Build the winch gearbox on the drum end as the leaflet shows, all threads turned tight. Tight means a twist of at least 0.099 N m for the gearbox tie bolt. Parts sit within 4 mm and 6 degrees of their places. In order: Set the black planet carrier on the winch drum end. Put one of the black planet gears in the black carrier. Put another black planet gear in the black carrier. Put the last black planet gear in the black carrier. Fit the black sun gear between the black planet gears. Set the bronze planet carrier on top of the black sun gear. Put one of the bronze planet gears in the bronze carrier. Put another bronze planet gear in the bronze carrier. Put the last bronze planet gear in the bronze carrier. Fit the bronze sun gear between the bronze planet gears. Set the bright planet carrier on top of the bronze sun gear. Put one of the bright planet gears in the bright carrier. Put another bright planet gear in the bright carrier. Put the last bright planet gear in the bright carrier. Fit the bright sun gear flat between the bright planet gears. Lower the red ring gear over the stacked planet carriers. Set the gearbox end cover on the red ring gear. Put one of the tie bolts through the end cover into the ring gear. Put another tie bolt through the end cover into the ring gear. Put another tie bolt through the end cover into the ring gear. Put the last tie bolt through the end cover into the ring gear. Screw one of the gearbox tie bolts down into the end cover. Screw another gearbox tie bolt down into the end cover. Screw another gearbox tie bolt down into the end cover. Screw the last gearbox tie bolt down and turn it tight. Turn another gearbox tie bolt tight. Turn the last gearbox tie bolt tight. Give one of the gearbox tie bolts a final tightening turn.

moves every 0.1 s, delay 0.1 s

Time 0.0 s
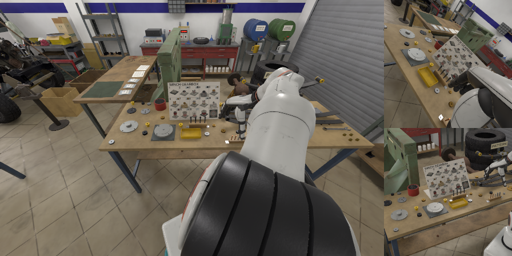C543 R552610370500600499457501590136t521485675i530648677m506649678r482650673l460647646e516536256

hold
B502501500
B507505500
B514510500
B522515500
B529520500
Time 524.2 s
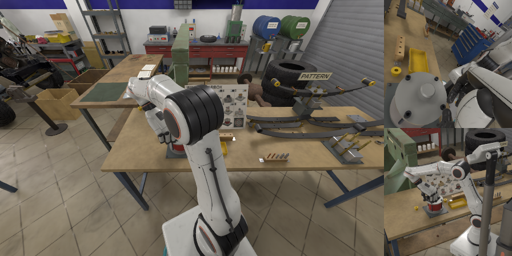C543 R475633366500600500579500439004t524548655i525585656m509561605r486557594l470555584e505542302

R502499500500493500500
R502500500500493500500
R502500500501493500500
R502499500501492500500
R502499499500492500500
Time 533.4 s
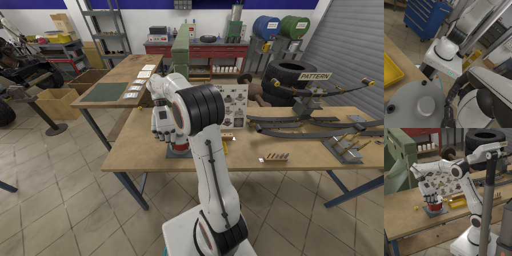C543 R475636368501600500521499402000t522555653i526582658m509564590r486561580l469559573e507545311

hold
Ri504480488r499500499
R502501503501500500500
hold
hold
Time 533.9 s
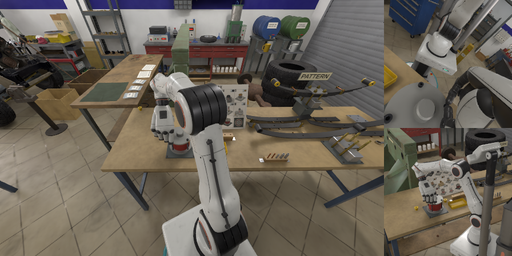C543 R475636368500600499511499401000t524555653i528581657m509564590r485561579l469559572e509545311

Rt504514493i502479487
R504501502
R502501500
R502501499t503508496i502488494
Rt500501500i501499500
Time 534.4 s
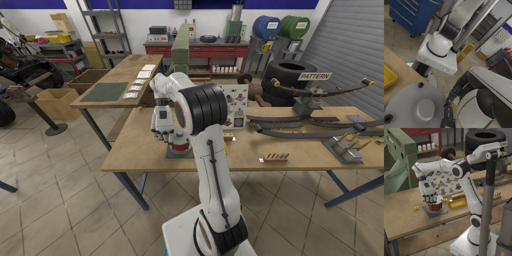C543 R475636368500600500512500401000t523555653i526581657m509564590r485561579l469559572e509544310

R502501500t500499500i500501500
Ri500503500
Rt500498500i500503500
Rt500497500i500503500
Rt500496500i500504500
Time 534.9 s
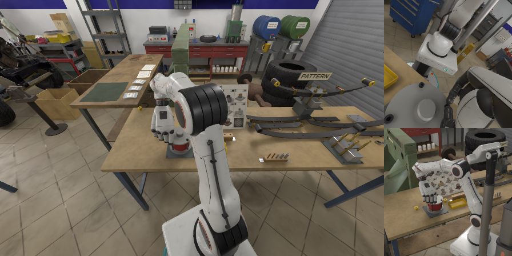C543 R475637367500600500512500401000t523553653i526583657m509564590r485561579l469559572e509544310

hold
Rt500499500i499503501
hold
R501500499500491500500i500502501r501500500l499500500
R501500498500472500500
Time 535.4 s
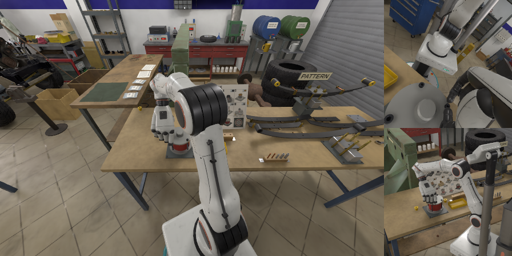C543 R475637367500600500512500401004t523550653i525587657m509564590r485561579l469559572e509544310

R501500497500458500500i500501501
R501500497500453500500
R501500498501451499500i500500501r499500500l501500500
R502501499501452499500
R501500499501461499500
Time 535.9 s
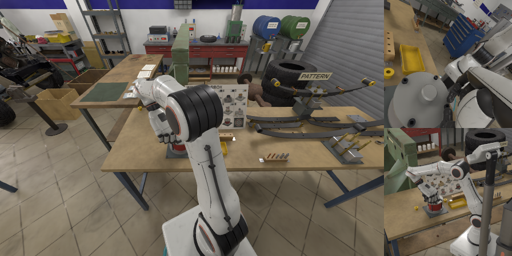C543 R476637367499600500568501427004t523550653i525587657m509564589r486561579l467559572e505542304

R501500499500480499500i500500501
R501500500500494499500
hold
Rt502503501i500494499m500498516r500496514l502496513
hold
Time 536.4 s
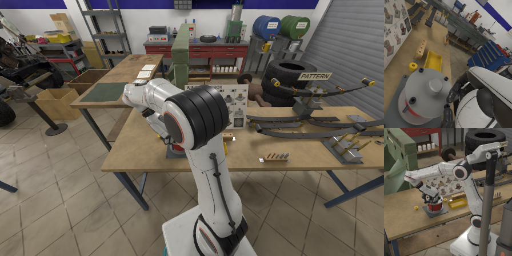C543 R476637367500600500593500464003t523550653i526586657m509564589r486561579l468559572e505540298

Rt501503501i500494500r500498511
Rt500498501i499500500
Rt501504498i501494497m500501499r500500499l501500499
Rt502512494i503488493m500500496r500500496l501500496
Rt502515492i503485491m500500495r500500496
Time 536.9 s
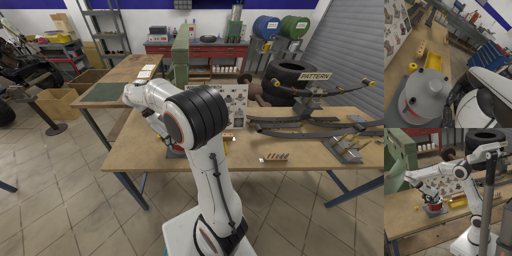C543 R476637367500600500593500464000t524552655i526582657m509561605r486557594l469555585e505540298

Ri503485491m500500495r500500496l501501496
R501500500500503500500t502515492i503484491m500500495r500500496l501501496
R501500500500510500500m500500496r500501496
R501500500500516500500t502517491i502482490m500500496r500501496l500501497
R501500501500518500500m500500496r500501496l500501497
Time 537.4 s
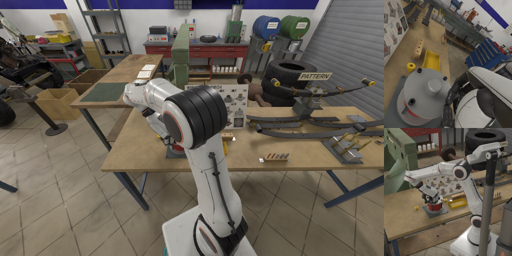C543 R476637367500600500591500458000t525553654i528580656m509562597r486557586l470556578e505541299

R501500501500518500500m500500496r500501496l500501497
R500500500500518500500t504517491m500501496r500501496l500501497
R500500500500518501500
R500500500500518501500t506517491m500502498r499502498l500501498
R501500500500519501500
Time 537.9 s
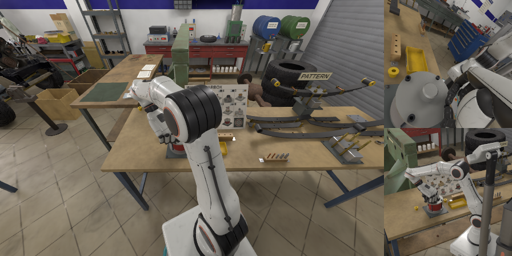C543 R475637367501600500572500430000t522554654i528581657m509563590r486559581l469558574e504543305

R501500500500518501500
R501500501500518501500
R501500501500518500500
R501500501500518500500
R501500501500518501500
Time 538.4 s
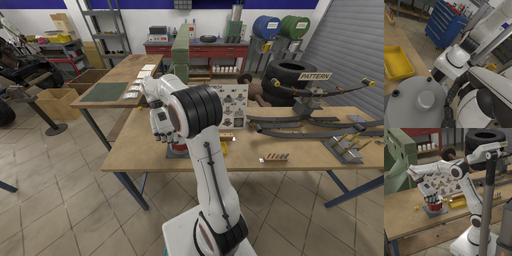C543 R475637367501600500544500410000t521554654i528580657m509564589r486560580l469559572e506544309

R501500501500518501500t508518491m500500499r500501499
R502500501500517501500
R502501501500514501500
R502501501500507501500
hold
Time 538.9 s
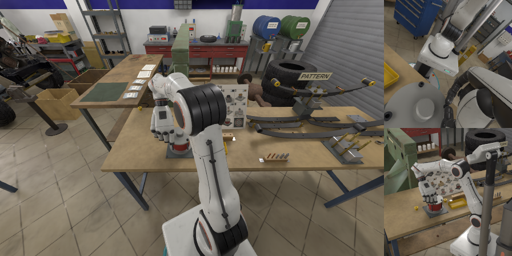C543 R475636367501600500513499401000t522554654i528580657m509564589r486561579l469559572e508544310

hold
Rt507515492i501483490
Rt503507497i500492496
Rt500499500i501500500
Ri502501500
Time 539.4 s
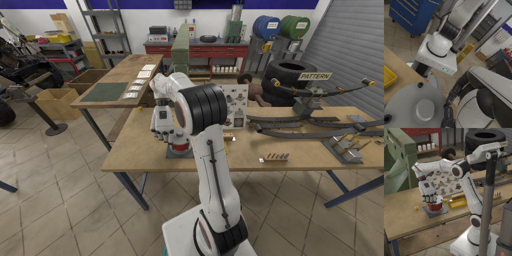C543 R475636367500600499512499401000t522554654i526580656m509564589r486561579l469559572e509544310

Rt500498500i501502500
R502501500500500500500t500497500i500503500
R501500499t500496500i500504500
Ri500504500
Rt500498500
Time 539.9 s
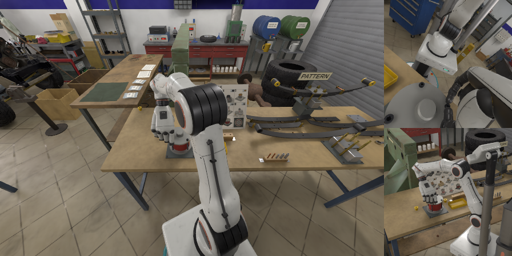C543 R475637367500600500512500401001t522551654i528584656m509564589r486561579l469559572e509544310

Ri500501500
hold
Ri500499500
Rt501499500i499499500m500499505r500499502l501498503
Rm500498509r500499505l500499504
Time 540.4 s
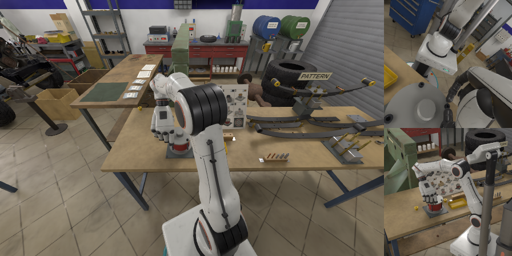C543 R475637367500600500512500401005t522549654i528586656m509564589r486561579l469559572e509544310

Rm500498510r501499504l500499504
Rt501499501i499500500r500499503
Rr500499503l501500502
Rl501500502
R501499499m500500502r500500503l501500502
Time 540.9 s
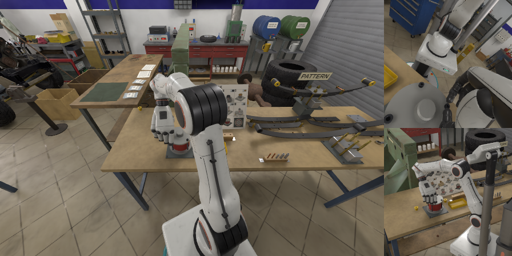C543 R475637367500600500512500401004t523548654i526586656m509562600r486559585l469557577e509544310

Rr500500503l500500502
Ri499500500m500500503r500500503l500500502
Rm500500503r500500503l500500502
Rt501500500r500500503l500500502
R501496499m499500502l500500502
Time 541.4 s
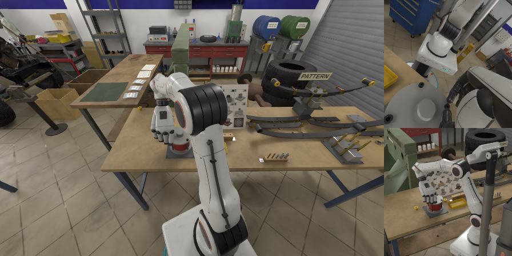C543 R475637367500600500512500401004t524548655i525586656m509561603r486558590l469557581e509544310

R501485499r500499502
R503476501500498500500r500499502l501499501
R508474506500493500500l501499501
R513478511500488500500l501499501
R517488516500485499500m500501501l501499501
